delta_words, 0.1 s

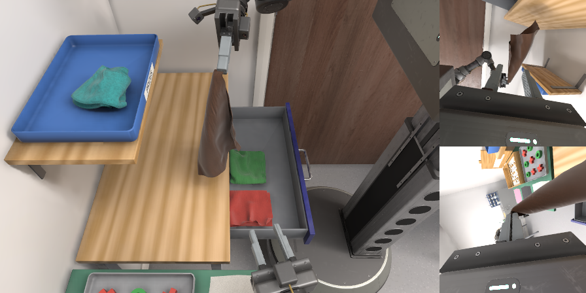R -3 374 501, -15 41 -90, 6 91 40, 2. L 80 583 224, -24 9 97, -97 0 -24, 42. Base. Camera 1557, -2 79 61, 100 2 0

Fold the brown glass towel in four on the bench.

R right 0 open 3 B500500500
